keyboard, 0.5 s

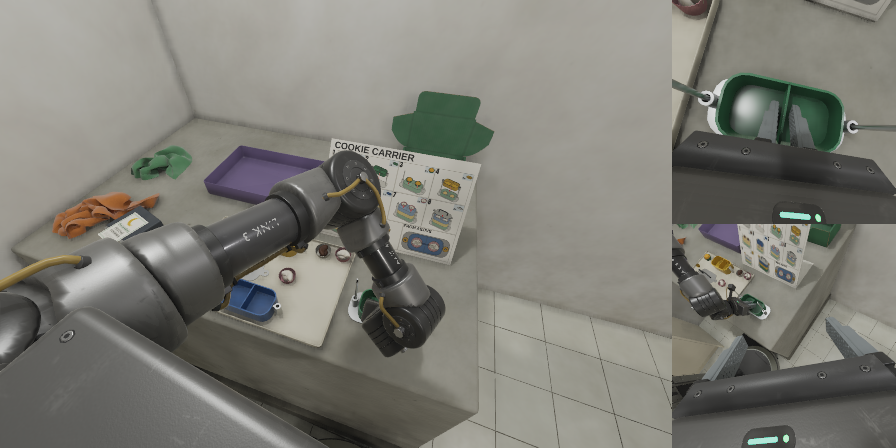R 446 283 132, -31 71 64, 90 0 43, 110. L 133 677 341, 19 79 58, 95 0 -32, 17. Base. Camera 710, 0 73 69, 100 0 0

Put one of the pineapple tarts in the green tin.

L> r18 z6
